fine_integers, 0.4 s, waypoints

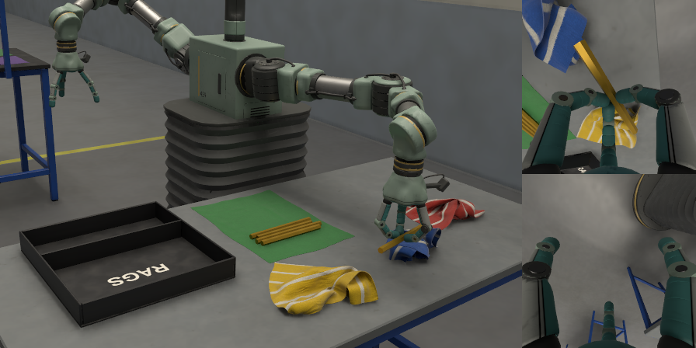R 414 -346 191, 0 0 -100, 0 100 0, 142, tips 0 -82 147, 71 41 147, -71 41 147. L 112 787 93, 0 0 -100, -20 98 0, 7, tips 0 19 133, 7 -4 133, -7 -5 133. Base. Camera 1059 1560 655, -56 -75 -34, -81 58 4
41393,-34633,19085,-7,-31400,-6,14210,0,-8182,14668,7069,4079,14675,-7069,4080,14674,11205,78716,9319,3174,-31222,-18,746,0,1896,13296,656,-425,13294,-690,-482,13278,0,0,0

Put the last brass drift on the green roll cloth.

41407,-34622,19042,-2,-31399,-10,14210,0,-8180,14669,7068,4079,14675,-7068,4080,14675,14890,62713,9177,1970,-31311,-60,0,0,1440,13061,139,-43,12877,-197,-102,12877,11,4,-2
